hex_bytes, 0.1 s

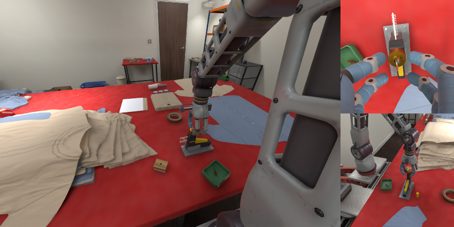R 125 377 430, 0 100 0, -19 0 98, 31, tips 18 -23 146, 18 24 146, -18 23 147, -18 -23 146. Base. Camera 527, 0 55 83, 100 0 0

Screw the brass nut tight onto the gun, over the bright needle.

8068318007F77FF53DC16800800800800800800800800800800800800800800800
